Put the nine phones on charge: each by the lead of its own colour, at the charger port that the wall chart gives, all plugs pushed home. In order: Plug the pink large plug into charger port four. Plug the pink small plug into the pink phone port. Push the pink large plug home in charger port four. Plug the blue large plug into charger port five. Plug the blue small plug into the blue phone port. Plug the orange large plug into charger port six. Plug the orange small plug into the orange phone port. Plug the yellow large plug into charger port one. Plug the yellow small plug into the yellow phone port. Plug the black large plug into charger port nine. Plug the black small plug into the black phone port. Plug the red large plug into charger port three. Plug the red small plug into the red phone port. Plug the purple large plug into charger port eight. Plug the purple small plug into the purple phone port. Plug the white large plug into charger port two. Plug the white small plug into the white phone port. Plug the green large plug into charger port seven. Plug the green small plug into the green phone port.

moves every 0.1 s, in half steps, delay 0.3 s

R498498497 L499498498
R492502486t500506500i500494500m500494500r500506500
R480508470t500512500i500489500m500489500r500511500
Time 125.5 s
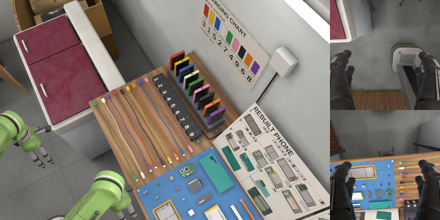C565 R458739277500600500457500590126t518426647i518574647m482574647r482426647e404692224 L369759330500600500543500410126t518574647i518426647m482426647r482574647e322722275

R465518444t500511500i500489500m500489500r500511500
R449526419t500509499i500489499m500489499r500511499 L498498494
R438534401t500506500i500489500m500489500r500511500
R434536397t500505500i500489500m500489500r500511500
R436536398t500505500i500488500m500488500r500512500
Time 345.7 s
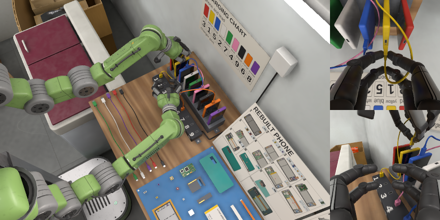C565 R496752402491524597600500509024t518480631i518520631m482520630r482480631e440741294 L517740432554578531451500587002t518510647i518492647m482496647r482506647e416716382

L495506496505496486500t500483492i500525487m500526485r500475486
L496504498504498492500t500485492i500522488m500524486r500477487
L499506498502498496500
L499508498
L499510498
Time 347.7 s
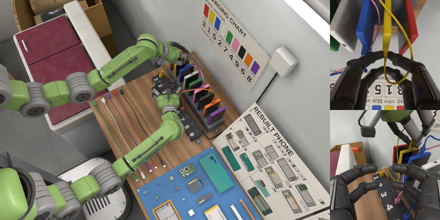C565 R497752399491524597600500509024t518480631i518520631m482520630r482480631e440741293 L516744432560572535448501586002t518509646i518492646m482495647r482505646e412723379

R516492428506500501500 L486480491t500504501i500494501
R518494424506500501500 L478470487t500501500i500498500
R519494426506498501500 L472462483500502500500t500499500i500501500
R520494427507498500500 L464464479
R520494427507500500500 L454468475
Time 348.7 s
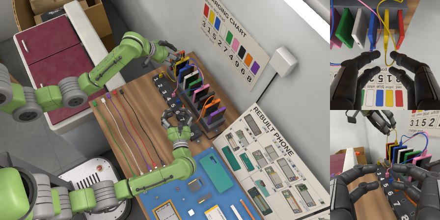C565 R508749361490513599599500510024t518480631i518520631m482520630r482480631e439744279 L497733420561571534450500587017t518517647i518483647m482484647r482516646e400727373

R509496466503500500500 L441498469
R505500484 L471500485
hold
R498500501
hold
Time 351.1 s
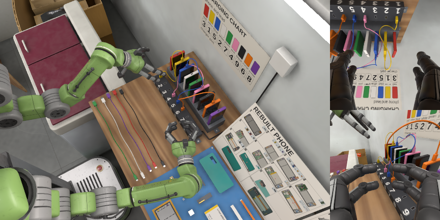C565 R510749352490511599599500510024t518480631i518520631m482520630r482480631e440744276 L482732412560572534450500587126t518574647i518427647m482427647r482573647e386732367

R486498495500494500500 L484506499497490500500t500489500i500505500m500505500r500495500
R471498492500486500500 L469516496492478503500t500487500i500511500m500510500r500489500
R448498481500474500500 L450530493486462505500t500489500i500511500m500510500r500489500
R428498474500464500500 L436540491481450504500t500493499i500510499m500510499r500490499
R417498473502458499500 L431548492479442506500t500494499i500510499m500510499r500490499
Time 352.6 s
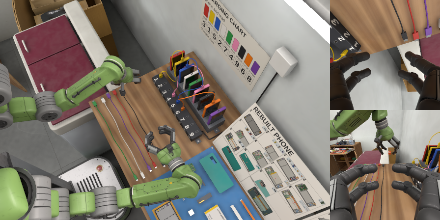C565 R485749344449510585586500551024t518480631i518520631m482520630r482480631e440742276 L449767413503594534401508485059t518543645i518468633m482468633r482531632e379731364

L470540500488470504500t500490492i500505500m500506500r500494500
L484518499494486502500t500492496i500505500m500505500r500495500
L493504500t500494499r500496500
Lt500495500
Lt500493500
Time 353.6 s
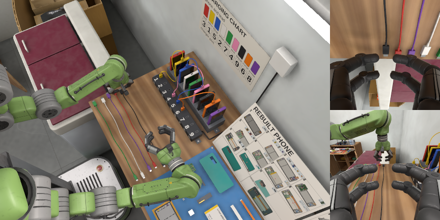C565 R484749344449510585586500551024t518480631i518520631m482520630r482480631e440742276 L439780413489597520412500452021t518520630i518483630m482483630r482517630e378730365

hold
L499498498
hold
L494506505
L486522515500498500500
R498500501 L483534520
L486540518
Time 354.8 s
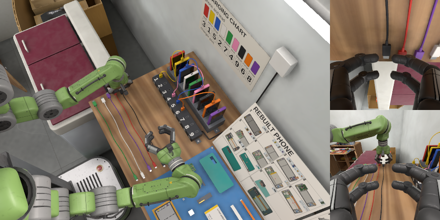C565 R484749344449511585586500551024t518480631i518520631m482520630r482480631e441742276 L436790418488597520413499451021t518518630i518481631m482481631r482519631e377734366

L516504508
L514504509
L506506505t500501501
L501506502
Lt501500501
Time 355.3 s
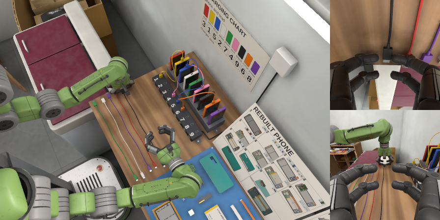C565 R484749344449511585586500551024t518480631i518520631m482520630r482480631e441742276 L439792419488597520413499451021t518518630i518481631m482481631r482519631e381734368

hold
hold
hold
hold
R499498498 Lt500501501
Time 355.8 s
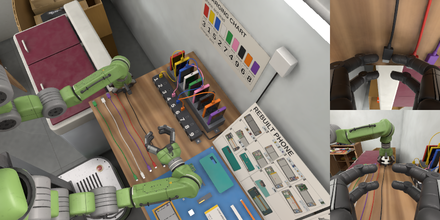C565 R484749344449510585586500551024t518480631i518520631m482520630r482480631e441742276 L440792420488597519413499451021t519518630i518481631m482481631r482519631e381734369

hold
hold
Rt500495505i500505505m500505505r500495505
Rt500482513i500520514m500521514r500479514
Rt500464516i500540517m500540517r500460517 Lt499501501
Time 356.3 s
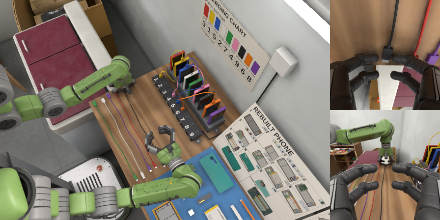C565 R485749344449510585586500551024t518480631i518520631m482520630r482480631e441742276 L440792420488597519413499451021t519518630i518481631m482481631r482519631e381734369

Rt500455511i500545511m500545511r500454511
Rt500465503i500531503m500531503r500469503 Lt499502501
Rt500480499i500518498m500518498r500482498 L494504499502500499500
hold
hold
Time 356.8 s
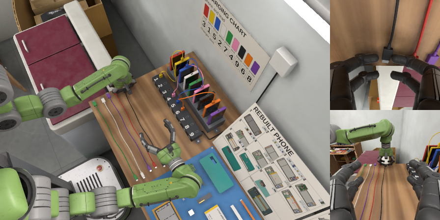C565 R485749343449510585586500551122t519430648i518568648m482568648r482432648e441742276 L441792420488597519413499451021t518518631i518481631m482481631r482519631e381734369

hold
hold
hold
hold
Lt501501501
hold
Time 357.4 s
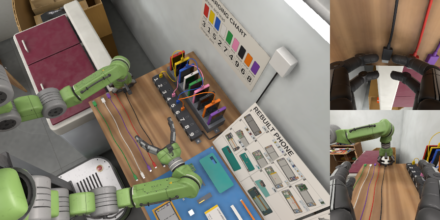C565 R485749344449510585586500551126t519426647i518573647m482573647r482427647e441742276 L440792420489597519413500451021t518519631i518481631m482481631r482519631e381734368

hold
R495498506500496493500t500504500i500496500m500496500r500504500 Lt500496500i500504500m500504500r500496500
R493498510498492484500t500510500i500491500m500490500r500509500 Lt500495500i500505500m500505500r500495500
R494496515498492474500t500511500i500488500m500488500r500512500 Lt500495500i500505500m500505500r500495500
R498496517497494467500t500510500i500489500m500489500r500511500 L496504498t500497500i500505500m500505500r500495500
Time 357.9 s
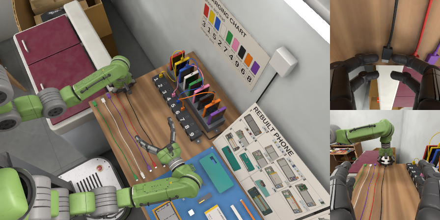C565 R484749344449511585586499552126t519426647i518573647m482573646r482427647e441742276 L440792420489597519413500451021t519519631i518481631m482482631r482519631e381734368

R500496517497494460500t500507500i500489500m500489500r500511500 Lt500502500i500499500m500505500r500495500
R500494517498492454500t500506500i500489500m500488500r500511500 Lm500505500r500495500
R502494519498494451500t500505500i500489500m500489500r500511500 Li500500499m500505500r500495500
R502496519497494452500t500506500i500489500m500489500r500511500 Lm500505500r500495500
R503496518497496452500t500507500i500489500m500488500r500511500 Lm500505500r500495500
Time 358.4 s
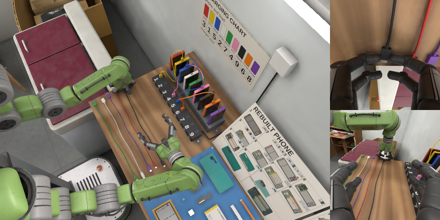C565 R484749348449528581578476558100t519441647i518557647m482557647r482443647e442741278 L440792420489597520413500451014t518514630i518484631m482489631r482511631e381734368

R505494516498496451500t500508500i500489500m500488500r500511500 Lt500497500i500505498m500503498r500497498
R505496516498496451500t500509500i500488500m500488500r500512500 L496494498t500494498i500509496m500506495r500494495
R505496516497496452500t500509500i500488500m500488500r500512500 L498484497t500492496i500512494m500509492r500491492
R504496515497496452500t500509500i500488500m500488500r500512500 L500468497t500493496
R501496512497496452500t500509500i500488500m500488500r500512500 L505458494498500497500t500494498i500508497m500507497r500493497
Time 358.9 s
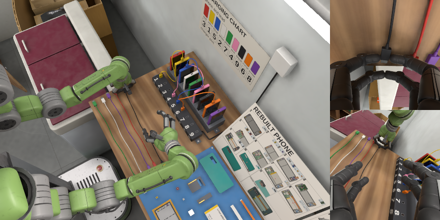C565 R486748353462550578557446562073t519451647i518540647m482539647r482460647e440742281 L440792420489597520413500451013t518514630i518485630m482494631r482507631e381734368

R502498509497496452500t500511500i500488500m500489500r500512500 L523460480490500493500t500497499i500505498m500504499r500496499
R500496510497496452500t500512500i500494500m500494500r500506500 L541466464480500490500
R502496509497496452500t500513500i500495500m500496500r500505500 L561472449472500486500i500506497
R501498504497494452500t500504499i500497499m500497499r500503499e484510499 L576476438468500481500t500496498i500507497m500505497r500495497e538478517
R500500500497494452500t500505498i500491497m500492497r500509497e487506500 L582476433466500481500i500508497m500506497r500494497e539482515
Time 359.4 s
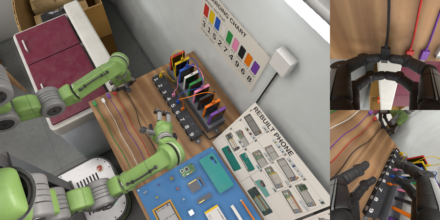C565 R488748357485564575527429566041t519466647i518523647m482522647r482477647e435745282 L443784417492599515413501451012t518513630i518485631m482494630r482506630e383730369

R496498495497496452500t500504500i500499500m500499500r500501500 L583476430464500479500t500495498i500509496m500507496r500493496
R494498489498496451500t500504499i500497499m500498499r500503499 L580478430463500478500t500494497i500510495m500508495r500492495
R495500486497494452500t500507498i500493498m500493498r500507498 L579478428463500478500t500493496i500511494m500509494r500491494
R499504488497494457500t500502500i500503501m500503501r500497501 L572478423462500479500t500492496i500512494m500510494r500490494
R500506493498496464500t500501501 L567478419462500479500
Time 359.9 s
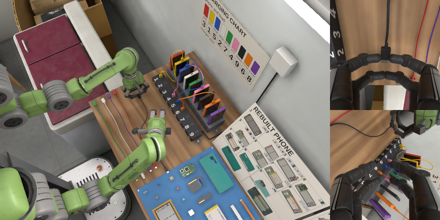C565 R489748357511568573491428569024t519477646i518517646m482517646r482483646e425750280 L465778399508599486413500451011t518513630i518486631m482494630r482506630e392724373

R502510496498496471500m500506502 L562480416463500478500t500493496
R502512496498496477500 L557480419466500478500i500512493
R502512496499498486500i500501500r500499500 L543486435471500482500
R502512496500500493500 L529490455480500487500
L515494476490498493500
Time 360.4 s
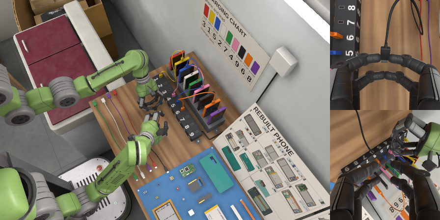C565 R490750355530563572464438569023t519480647i518519647m482519646r482481647e417754275 L484772377525585454413500451011t518512630i518486631m482494630r482506630e398723373

R499502498 L504496492495498496500t500494497i500511494m500508495r500492495
Lt500497498i500507496m500505497r500495497
Li500506497m500504498r500496498
hold
hold
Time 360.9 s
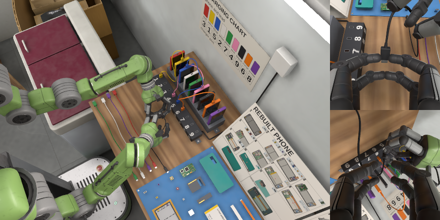C565 R491752354533561572461440570024t519480647i518520647m482519647r482480647e415755274 L490770369532577444413500451011t518513630i518486631m482494630r482506630e399724373

hold
hold
hold
R502508509504502495500
R504518519503502490500
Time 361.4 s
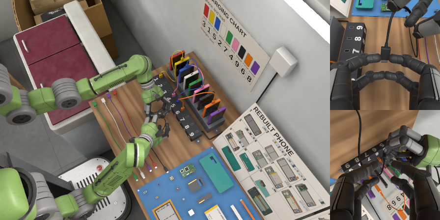C565 R491752354533561572461440570024t519480647i518520647m482519647r482480647e415755274 L490770369532577444413500450011t518513630i518486631m482494630r482506630e399724373

R509524526503502490500
R512524529502502493500
R510522527
R510516523
R508512517
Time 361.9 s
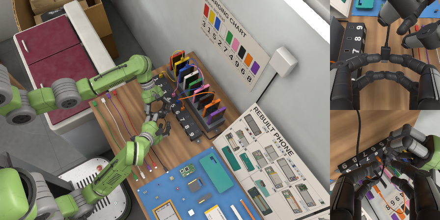C565 R493756359537558572458441569024t519480647i518520647m482519647r482480647e414756274 L490770369532577444413500450011t518513630i518486631m482494630r482506630e399724373

R504510509
R501504504
hold
hold
hold
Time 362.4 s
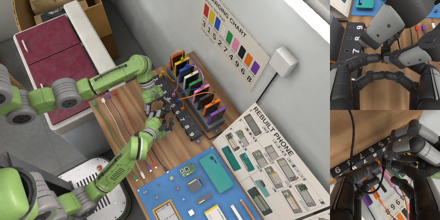C565 R495760364538558572458441569024t519480647i518520647m482519647r482480647e416756276 L490770369532577444413500450011t518513630i518486631m482494630r482506630e399724373

hold
hold
hold
hold
Rt500502500i500498500m500499500r500502500
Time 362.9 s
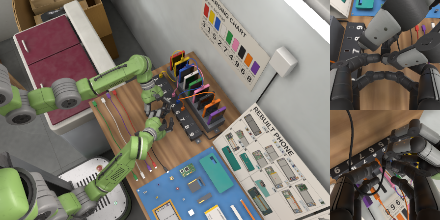C565 R495760364538558572458441569024t519480647i518520647m482519647r482480647e416756276 L490770369532577444413500450011t518513630i518486631m482494630r482506630e399724373

Rt500505500i500495500m500495500r500505500
Rt500505500i500495500
Rt500505500i500495500m500495500r500505500
Rt500505500i500495500m500495500r500505500
Rt500505500i500495500m500495500r500505500
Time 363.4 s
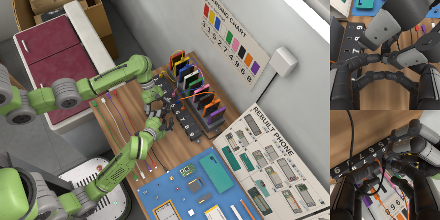C565 R495760364538558572458441569018t519483647i518517647m482517647r482483647e416756276 L490770369532577444413500450011t518513630i518486631m482494630r482506630e399724373

Rt500505500i500495500m500495500r500505500
Rt500500499i500494500m500495500r500505500
Rt500499500i500499500m500495500r500505500
Rm500495500r500505500
Rm500495500r500506500
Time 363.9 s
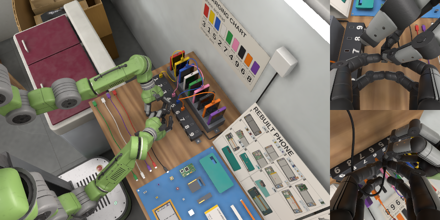C565 R495760364538558572458441569006t519489647i518511647m482510647r482490647e416756276 L490770369532577444413500450011t518513630i518486631m482494630r482506630e399724373

Rm500494500r500506500
Rm500493499r500507499
Rt500511495i500484493m500484492r500516492
Rt500523488i500468481m500468478r500532478
Rt500532480i500457468m500457464r500544464
Rr500543464
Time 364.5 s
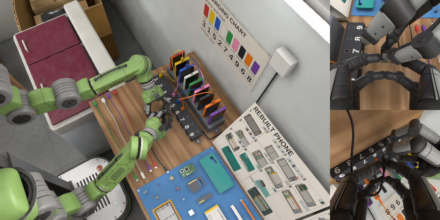C565 R495760364538558572458441569008t519487647i518511647m482506649r482494649e416756276 L490770369532577444413500450011t518513630i518486631m482494630r482506630e399724373

hold
hold
hold
hold
hold
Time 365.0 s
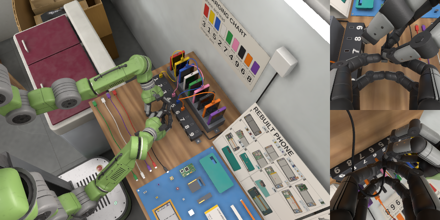C565 R495760364538558572458441569002t519491646i518509646m482504647r482495647e416756276 L490770369532577444413500450013t518514631i518485631m482494631r482507630e399724373

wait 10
Lt500498499i500503499m500503499r500498499
Lt500499500i500501500m500501500r500499500
Lt500501500i500499500m500499500r500501500
Lt500502500i500498500m500498500r500501500
Lt500502499m500498499r500502499
Lt500503500i500497500m500497500r500503500
Lt500507500i500493500m500490500r500511500
Lt500505500i500495499m500489500r500511500
Lt500502500i500498499m500491500r500509500
hold
Li500501500
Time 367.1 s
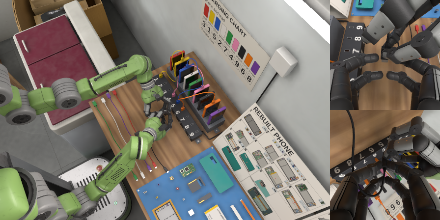C565 R495760364538558572458441569002t519491646i518509646m482504647r482495647e416756276 L490770369532577444413500450025t518521630i518479631m482485630r482515630e399724373

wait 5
L496498501
L494496505
L491492512
L489488518
R503500498498500497500 L487488520499500498500
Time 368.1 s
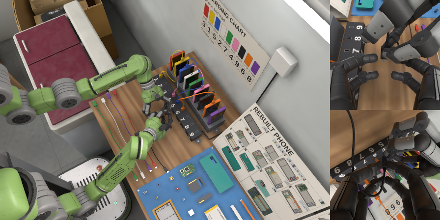C565 R495760364538558572458441569002t519491646i518509646m482504647r482495647e416756276 L489770370532577444413500450024t518520630i518480630m482481630r482520630e399724373

R517504492491500494500 L491494512494496495500
R534508485478500491500 L496504498487490490500
R555512476466500485500 L501516482482486486500
R570514470458500481500 L505522471480484483500
R576516468456502481500 L507524467478484481500
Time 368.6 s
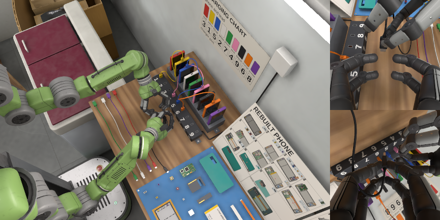C565 R501762362541563566455451575002t519491646i518509646m482504647r482495647e418756278 L488769372539571441416501446024t518520630i518480630m482481630r482520630e396725374

R574516469454502479500 L509524466478482481500
R572518473457502480500 L509524466478482481500
R570518483465502484500 L508524464477482480500
R564516502477502490500 L507524467479482478500
R554514515488502494500 L509524468481482482500
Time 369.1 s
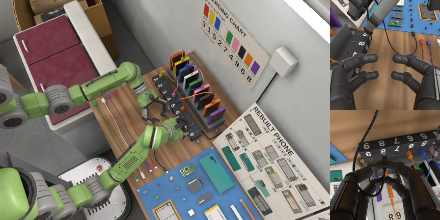C565 R521767354553576538450491586002t519491646i518509646m482504647r482495647e430752287 L491775364558551437425502433024t518520630i518480630m482481630r482520630e387734369

R538510517 L505522471481484484500
R521508512 L504516475484488485500
R509506506 L502514479489490488500
R501506502 L504508485491492492500
R497502500
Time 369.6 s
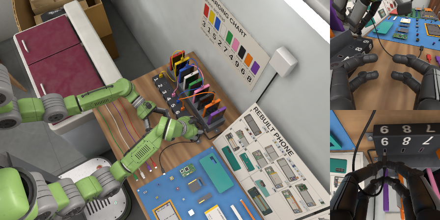C565 R533770356556577532451500587002t519491646i518509646m482504647r482495647e439748293 L494780357572533439435501424024t518520630i518480630m482481630r482520630e380741365

hold
hold
hold
hold
hold
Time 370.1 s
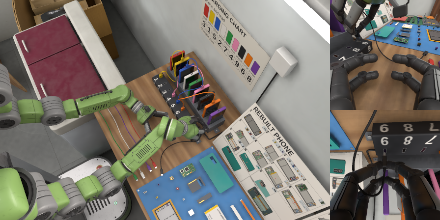C565 R533771356556576532451500587002t519491646i518509646m482504647r482495647e439748293 L494781355575528440438500422024t518520630i518480630m482481630r482520630e378743364

R497500500497498500500
R497502500
R497504500497500500500
R497506500
R497506500499500498500
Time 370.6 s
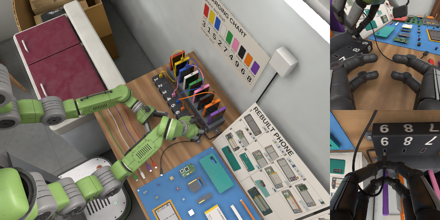C565 R533772356556577531450501587002t519491646i518509646m482504647r482495647e439748293 L494781355575528440438500422024t518520630i518480630m482481630r482520630e378743364

R497508500
R499512498
R499516498
R499520498 L499500498
R497526500
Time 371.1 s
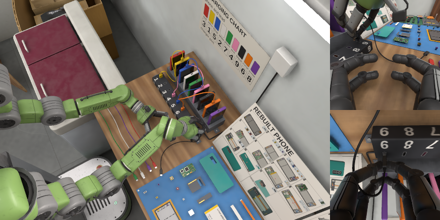C565 R533774357557576530450502587002t519491646i518509646m482504647r482495647e438748293 L494781355575528440438500422024t518520630i518480630m482481630r482520630e379743364

R499532498
R499536498
R499528498
R498528497
hold
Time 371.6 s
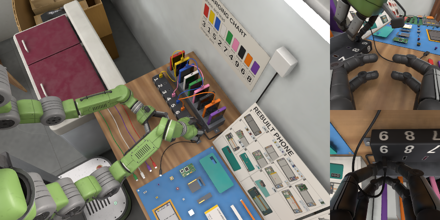C565 R533776357557576531451502587002t518491645i518509646m482504647r482495647e438749293 L494781355575528440438500422024t518520630i518480630m482481630r482520630e379743364

hold
R498518497t501526484i500461473m500462470r500539470 L500496510
R498510497t501514493i500477488m500479486r500521486 L497490520500502500500
R499508498t500498499i500499498m500503497r500497497 L490482533500504500500
R499506496501500502500t500493502i500508501m500512500r500488500 L484478542500504500500
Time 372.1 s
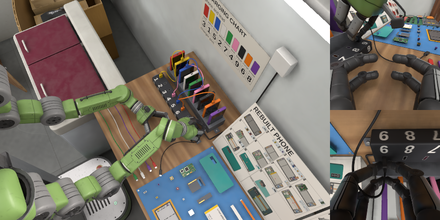C565 R532776357557576531450502587002t518491645i518509646m482504647r482495647e438749293 L494781356575528440438500422024t518520630i518480630m482481630r482520630e379743364

R498504497t500493502i500509501 L479472551500504500500
R498496497t500494501i500509501 L475470556500506500500
R495486496t500498500i500504500 L472470559500506500500
R492480496i500501500 L471470562500506500500
R488468494503500500500t500501500i500499500 L471470562500506500500
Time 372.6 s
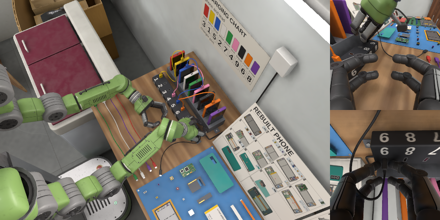C565 R533776356556577531450501587019t518483647i518518647m482516647r482484647e438749292 L489774369572527437434500425024t518520630i518480630m482481630r482520630e379741368

R478458491 L470470563500506500500
R461452492i500499500 L465470564500506500500
R444452495i500499500 L463470563500506500500
R422460506 L460472560
R406472518 L459476556500504500500
